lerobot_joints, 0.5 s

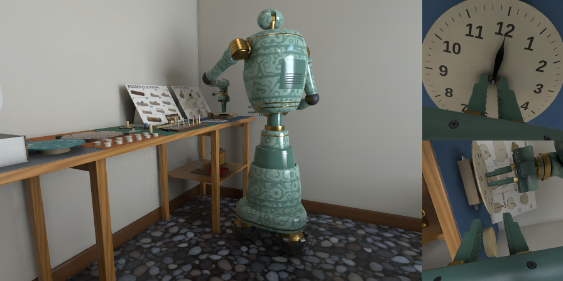R joints -13 12 -15 102 113 -36 -1, 394 -69 875, 68 74 -6, 5 4 100, 30. L joints 64 19 -75 76 94 -105 -59, 506 102 866, 0 0 -100, 56 -83 0, 15. Torso joints 377. Base. Camera -1364 1101 983, 89 -42 -17, -43 -90 -2
{"right_j1.pos": -13.0, "right_j2.pos": 12.1, "right_j3.pos": -14.6, "right_j4.pos": 102.4, "right_j5.pos": 113.4, "right_j6.pos": -35.8, "right_j7.pos": -1.0, "right_grip.pos": 28, "left_j1.pos": 64.0, "left_j2.pos": 19.2, "left_j3.pos": -74.9, "left_j4.pos": 76.0, "left_j5.pos": 93.8, "left_j6.pos": -104.8, "left_j7.pos": -59.3, "left_grip.pos": 14, "t1.pos": 377.3, "forward.pos": 0.0, "left.pos": 0.0, "turn_left.pos": 0.0}

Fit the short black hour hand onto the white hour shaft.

{"right_j1.pos": -13.0, "right_j2.pos": 12.1, "right_j3.pos": -14.6, "right_j4.pos": 102.5, "right_j5.pos": 113.4, "right_j6.pos": -35.9, "right_j7.pos": -1.0, "right_grip.pos": 28, "left_j1.pos": 64.3, "left_j2.pos": 19.3, "left_j3.pos": -74.9, "left_j4.pos": 76.4, "left_j5.pos": 94.3, "left_j6.pos": -105.2, "left_j7.pos": -58.9, "left_grip.pos": 0, "t1.pos": 377.2, "forward.pos": 0.0, "left.pos": 0.0, "turn_left.pos": 0.0}
